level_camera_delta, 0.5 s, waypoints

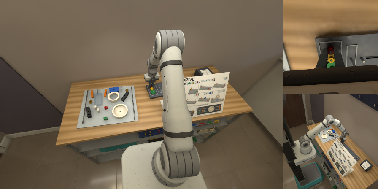R 78 718 667, 0 100 0, 96 0 26, 15. Base. Head -9 52. Camera 763, 0 78 62, 100 0 0

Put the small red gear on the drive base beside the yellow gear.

R500501500500500500515 B501500499 E499500
